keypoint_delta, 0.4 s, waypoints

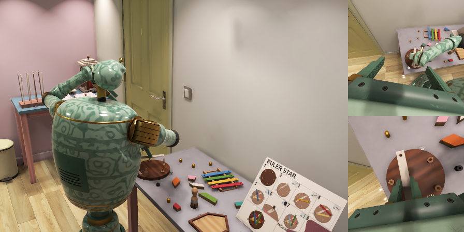R -130 872 1709, 42 90 12, 26 0 -96, 21. L -324 535 1747, 64 75 19, 22 6 -97, 110. Base. Camera 970, 1 34 94, 100 -2 0

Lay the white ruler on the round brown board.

R511518503506501480495501521 L500500500 B500500500
